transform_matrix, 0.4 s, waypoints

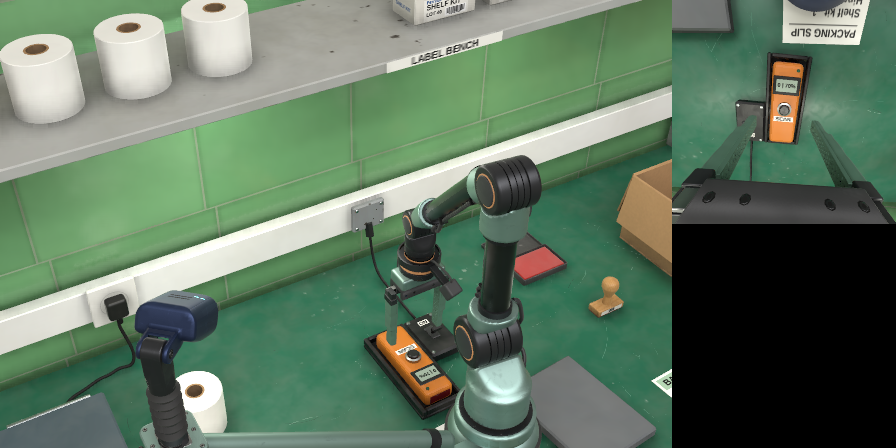R 260 -31 113, 3 0 -100, 0 100 0, 80. Camera -644 582 1173, 70 -37 -61, -48 -88 -2
matrix: -0.999 -0.003 0.034 0.260 -0.003 1.000 -0.004 -0.031 -0.034 -0.004 -0.999 0.113; gripper: 0.080

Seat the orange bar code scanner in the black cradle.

matrix: -0.995 -0.003 0.096 0.260 -0.004 1.000 -0.015 -0.031 -0.095 -0.016 -0.995 0.166
